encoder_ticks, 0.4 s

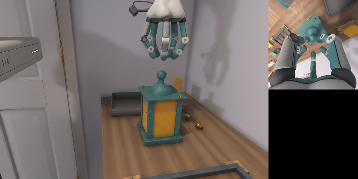R joints -2 18 110 0 52 1, 551 15 272, 0 0 -100, 100 1 0, 43, tips 0 -30 146, 28 -9 147, 17 24 146, -18 24 146, -28 -9 146. Torso joints 768. Base. Camera 369 -463 342, 19 92 -34, 98 -19 1
2029,2248,3298,2047,2643,2064,43,0,-30,146,28,-9,147,17,24,146,-18,24,146,-28,-9,146,768,0,0,2048

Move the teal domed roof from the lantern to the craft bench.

2030,2288,3317,2046,2585,2070,43,0,-30,146,28,-9,146,17,24,146,-18,24,146,-28,-9,146,768,0,0,2048
